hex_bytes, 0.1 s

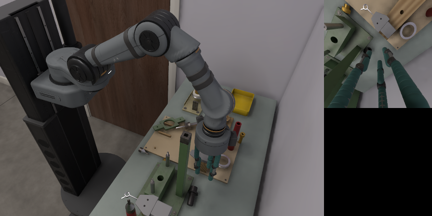R 151 713 449, 1 100 -5, 53 4 85, 40. Base. Camera 805, 0 68 73, 100 0 0

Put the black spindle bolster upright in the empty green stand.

8247E18138587D38C0AFA800800800
